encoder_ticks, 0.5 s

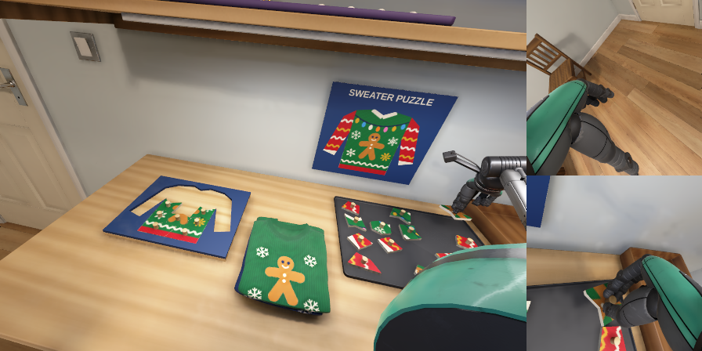R joints -20 59 64 64 33 -70 29, 204 -863 87, 0 0 -100, 14 -99 1, 5, tips 15 35 125, 24 54 126, 7 56 126, -10 41 62, -21 40 56. L joints -16 36 65 132 54 -99 8, 300 520 166, 1 -1 -100, -91 -41 0, 96, tips 15 12 123, 21 -106 124, 4 -106 125, -13 -107 122, -28 -104 102. Torso joints 226. Base. Head -34 27. Camera 141 -51 495, 66 -50 -56, -55 -83 8
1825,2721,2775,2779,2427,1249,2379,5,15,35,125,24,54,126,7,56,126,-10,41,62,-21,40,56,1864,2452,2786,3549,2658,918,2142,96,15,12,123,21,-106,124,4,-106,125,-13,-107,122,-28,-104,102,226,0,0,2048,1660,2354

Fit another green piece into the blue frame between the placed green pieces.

1799,2628,2730,3130,2436,1111,2463,0,15,40,124,23,52,125,6,54,125,-10,41,61,-21,40,56,1865,2453,2787,3549,2659,917,2143,96,15,12,123,21,-106,124,4,-106,125,-13,-107,122,-28,-104,102,225,0,0,2048,1660,2354
